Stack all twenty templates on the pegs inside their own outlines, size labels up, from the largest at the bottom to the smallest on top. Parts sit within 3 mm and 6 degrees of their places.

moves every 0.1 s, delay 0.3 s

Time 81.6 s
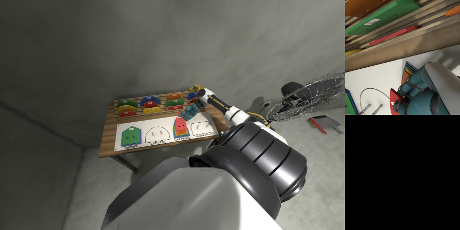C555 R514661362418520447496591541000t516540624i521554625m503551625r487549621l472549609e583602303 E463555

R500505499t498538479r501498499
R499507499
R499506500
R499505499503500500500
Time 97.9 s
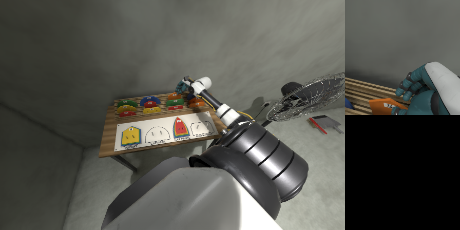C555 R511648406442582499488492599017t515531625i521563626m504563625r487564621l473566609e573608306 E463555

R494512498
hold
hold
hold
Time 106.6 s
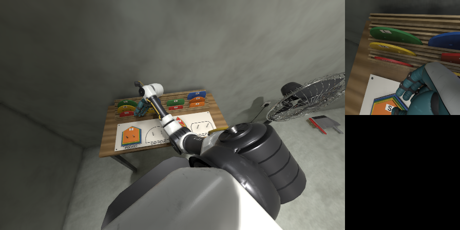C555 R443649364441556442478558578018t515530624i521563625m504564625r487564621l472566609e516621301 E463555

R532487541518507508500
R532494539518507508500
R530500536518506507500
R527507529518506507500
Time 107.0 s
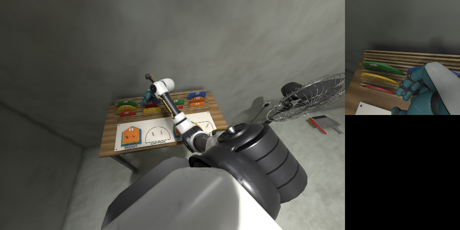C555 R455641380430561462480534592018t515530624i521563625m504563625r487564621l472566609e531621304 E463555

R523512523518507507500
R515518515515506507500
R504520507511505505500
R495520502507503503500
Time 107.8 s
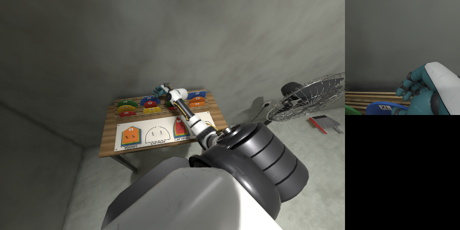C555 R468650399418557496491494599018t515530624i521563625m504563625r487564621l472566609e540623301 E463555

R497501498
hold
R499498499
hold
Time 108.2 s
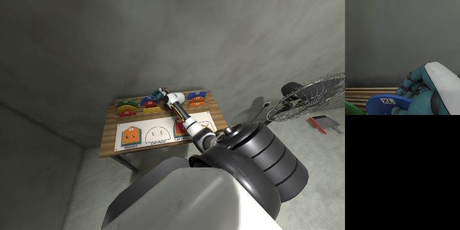C555 R464655398418557496491494599018t515530624i521563625m504563625r487564621l472566609e537623301 E463555

Rt500504500i500497500m500495500r500495500l500495500
hold
Rt500504500i500496500m500495500r500495500l500495500
Rt500504500i500496500m500495500r500495500l500494500
Rt500504500i500496500m500495500r500495500l500495500
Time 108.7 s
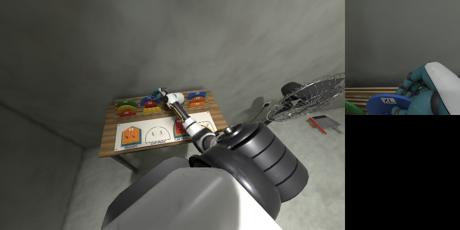C555 R464655398418557496491494599013t515533624i521561625m504560625r487560622l472562609e537623301 E463555

Rt500504500i500496500m500495500r500495500l500494500
Rt500504500i500496500m500495500r500495500l500495500
Rt500499500i500496501m500499500r500499500
R500497498501499500500i500496500m500500499l501499500
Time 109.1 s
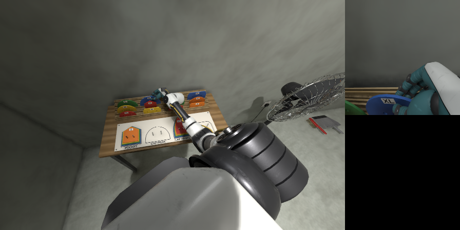C555 R464655398418557496491494599004t515536624i521556625m504555626r487555622l472556609e537623301 E463555

R500489498506496500500t501510497i500497498m500496498r500498499l501498499
R500479500511493500500t503527489i499489494m501492496r501496498l501497499
R499466505507494500500t505540479i498482490m501488494r501495498
R499458509498497499500t506542476i498477488m501487493r501495498
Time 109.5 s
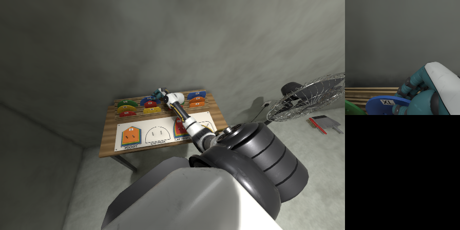C555 R464654398418557496490493599003t515535625i521553626m504554625r487554622l472554610e537623301 E463555

R498452513489500498500t505540477m501486493l500499500
R498452513483501497500
R499458507481502497500i498476487l500499500
R502466498481501497500
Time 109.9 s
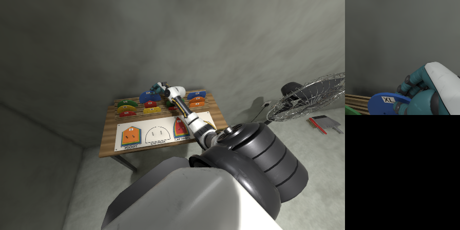C555 R464641400419558493484488598000t516540624i522554625m504552625r488551621l473551609e539621304 E463555

R506476486481501497500
R508484476481500497500
R510495466480500497500
R511502460480499497500
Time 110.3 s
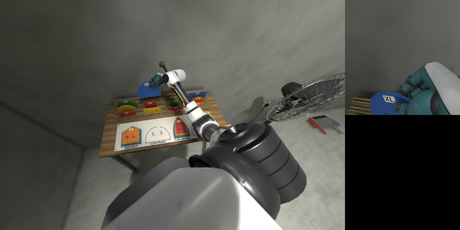C555 R464626402421557480486515598000t516540624i520554625m501551625r488549620l473550609e538615313 E463555

R512510457481499497500
R512517454480499497500
R511524453480499497500
R511528454480498497500t503539476i499475486m504487492r500499500l500499500
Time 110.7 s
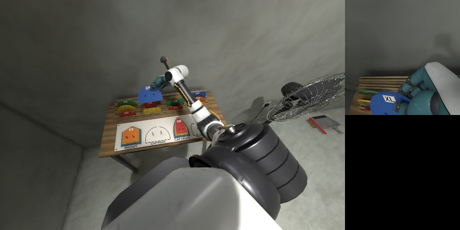C555 R469626386423553464488544589000t516540624i520554625m501551625r488549620l473550609e546615312 E463555

R511531457480498497500
R510533459480499497500
R509534462480499497500
R508533466481499498500
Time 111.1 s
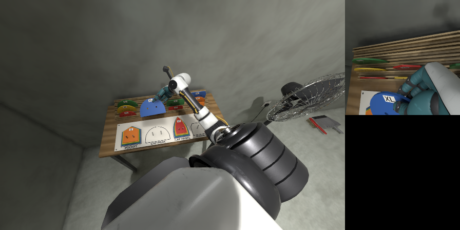C555 R474636368426544449490567573000t516540624i521554625m501551625r488549621l473549609e554618306 E463555

R507533471482499498500
R506531476483499498500t503539477m504486491l500499500
R504527482487499498500
R503525487490499498500
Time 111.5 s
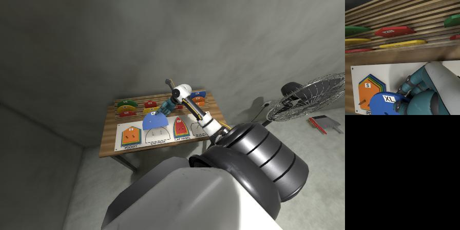C555 R477650354427531439492585553000t516540624i521555625m501551625r488549621l473549609e557620300 E463555

R501520492494499499500
R500516496
R499508499
Rt502538478i498475487
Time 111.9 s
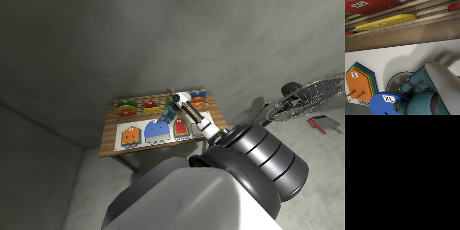C555 R479660348429523434493592539000t516540624i521554625m503551625r488550621l473548609e554622298 E463555

hold
hold
hold
hold
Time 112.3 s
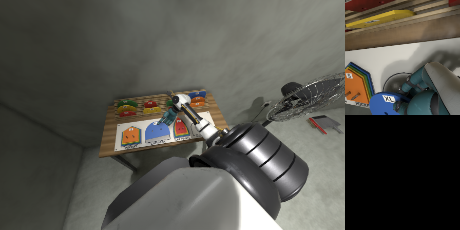C555 R479663348429522433493592539000t516540624i521554625m503551625r488550621l473548609e553623297 E463555

hold
R499498500
hold
Rt501538477m502485491
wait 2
R500502498500503503500
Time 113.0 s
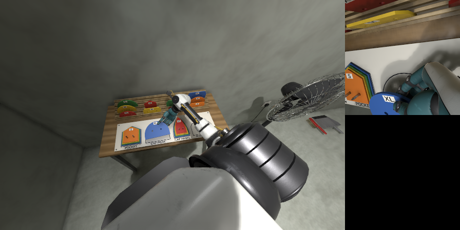C555 R479663348429523433493592539000t516540624i521554625m503551625r488550621l473548609e553622297 E463555

R501505498500505506500m500486492
R501507498
R500507499
R499507499499500501500
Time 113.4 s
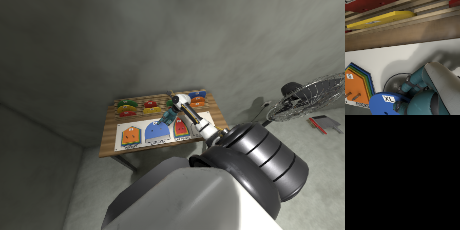C555 R479664348427521435491592539000t516540624i521554625m505552625r488550621l473548609e555623296 E463555

R499507499500500501500
R499506499503500501500
R500506498506500500500
R500506498507500501500
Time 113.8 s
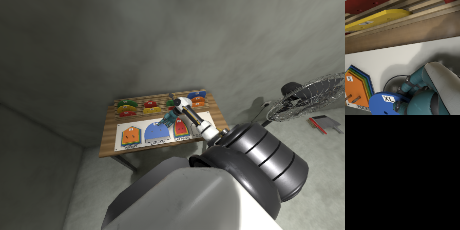C555 R479667348425518436489592539000t516540624i522554625m506552625r488550621l473548609e554623296 E463555

R499506499507500501500
R499504499
R499501499502500500500
hold
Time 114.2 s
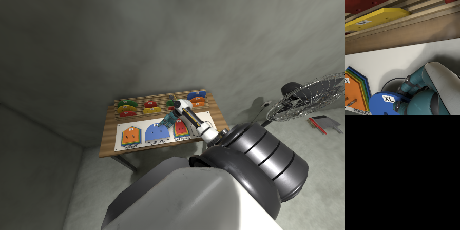C555 R479669348425521437488589544000t517540624i522554625m506552625r488550621l473548609e555624294 E463555

hold
Rt499538478r500498499
Rt498521491i498487494m499493496r500499500
Rt501500500i500499500m500499500r501500500
Rt500498500i500502500m500502500r500502500l500502500
Rt500496500i501504500m501504500r500505500l499504500
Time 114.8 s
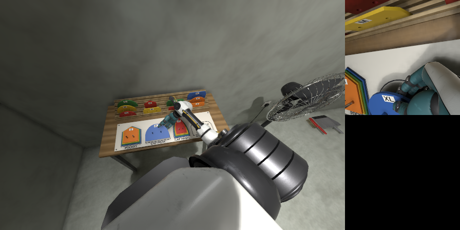C555 R479671348425523438487587548000t516540624i522554625m506552625r487550621l473548609e555624293 E463555

Rt499493499i500509499m501511500r499512500l499514501
Rt498492500i500509500m499511500r500512500l499515501
Rt499495500i500505500m498507500r500511501l501509500
Rr500510501l501506499
